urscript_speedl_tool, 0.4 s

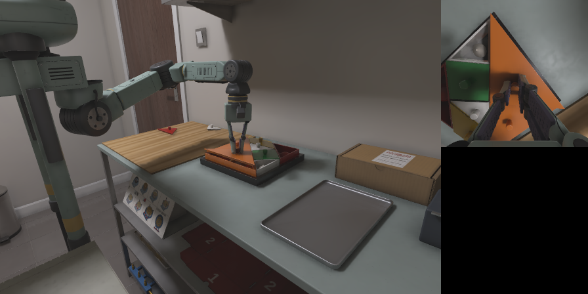R 40 289 814, -5 100 -6, -100 -5 -6, 14. Base. Camera 369, -2 33 94, 100 6 0

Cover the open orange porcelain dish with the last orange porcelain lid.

speedl(in_tool([-0.003, -0.004, 0.012, 0.00, 0.00, 0.00]), a=5)
rq_move(255)
set_base([0.000, 0.000, 0.000])
